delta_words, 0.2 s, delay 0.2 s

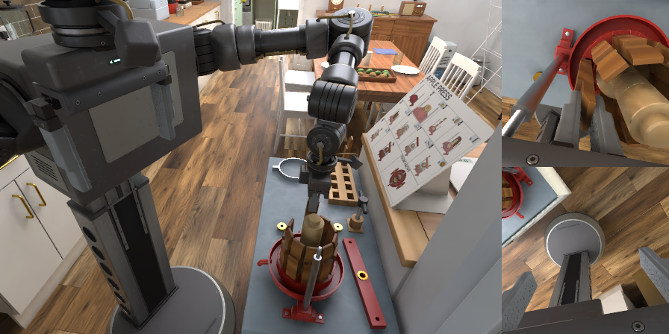R -139 186 278, 0 100 0, -53 0 -85, 110. L 169 526 547, 0 100 0, -14 0 -99, 11. Base. Camera 1502, 1 60 80, 100 -1 0

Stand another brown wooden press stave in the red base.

R right 0 L left 2 down 1 near 10 tipaway 0 close 11 B500500500
